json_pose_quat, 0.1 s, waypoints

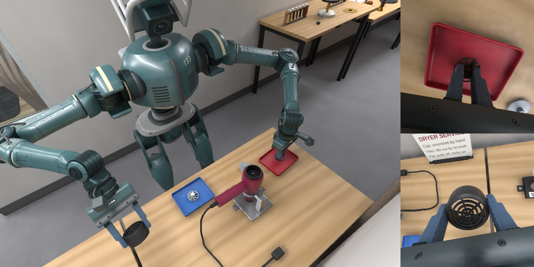R 472 -340 238, 64 10 -76, 14 -99 -2, 59. L 435 284 38, -1 0 -100, 13 -99 0, 13. Base. Camera 765 -289 812, -60 35 -72, 56 82 -7
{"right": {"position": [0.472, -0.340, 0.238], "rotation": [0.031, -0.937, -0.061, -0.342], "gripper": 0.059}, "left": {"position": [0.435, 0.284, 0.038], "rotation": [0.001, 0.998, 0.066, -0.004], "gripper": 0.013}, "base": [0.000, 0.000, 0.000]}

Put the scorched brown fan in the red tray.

{"right": {"rotation": [0.030, -0.938, -0.064, -0.339], "gripper": 0.050}, "left": {"position": [0.435, 0.284, 0.023], "gripper": 0.000}, "base": [0.001, -0.001, 0.000]}
